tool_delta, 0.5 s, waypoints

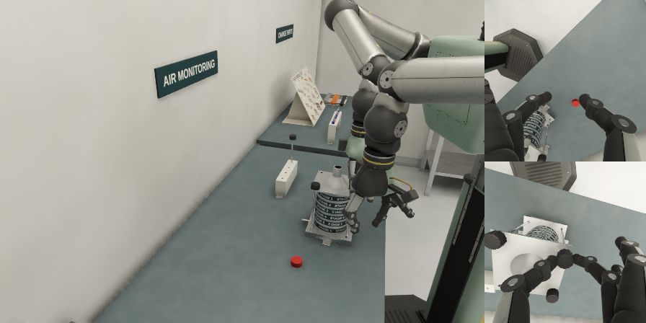R 314 473 837, -2 100 -6, -6 -6 -100, 19, tips 0 -19 144, 23 78 145, 0 17 146, -23 78 145. L 270 446 612, 0 100 1, -92 1 -39, 40, tips 0 30 145, 23 -102 129, 0 -28 147, -23 -102 129. Base. Camera 681, 0 43 90, 100 1 0

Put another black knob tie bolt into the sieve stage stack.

R500499506500500500485t500517493i500500500m500472487r500501500 L500500500500500500499t500500499i500500500m500500500r500500500 B500500500
